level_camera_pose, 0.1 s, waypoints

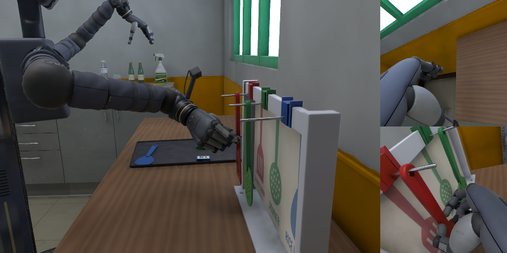R 114 208 691, 87 50 -2, -3 0 -100, 6, tips 18 32 107, 19 60 108, 7 44 68, -10 42 61, -21 40 55. L -247 -61 1568, 0 100 0, -90 0 -44, 96, tips 15 12 123, 21 -106 124, 4 -106 125, -13 -107 122, -28 -104 102. Base. Camera 377, -1 24 97, 100 3 0
R528552423587550498497500400006t500500500i500500500m500500500r500500500l500500500 L438485642500600500410500456096t500500500i500500500m500500500r500500500l500500500 B500500500

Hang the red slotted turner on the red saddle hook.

R529552423587550498497500400011t500496501i500504500m500500499l500501499
